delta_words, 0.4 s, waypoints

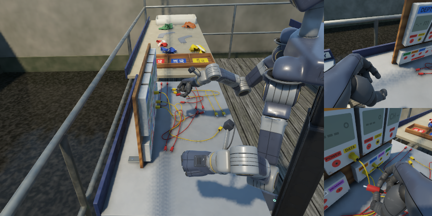R 78 612 1111, -51 84 -17, -37 -3 93, 2, tips 18 33 107, 19 56 108, 6 45 63, -10 43 56, -22 41 51. L 88 565 563, 5 79 61, 99 3 -11, 15, tips 15 -26 124, 15 -68 126, 7 -43 74, -10 -40 66, -22 -39 59. Base. Camera 809, -2 53 85, 100 3 0

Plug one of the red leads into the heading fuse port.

R left 16 down 17 near 28 cw 17 close 2t500507496i501491495m500500500r500500500l501499501 L right 0 open 1t500500500i500500500m500500500r500500500l500500499 B500500500
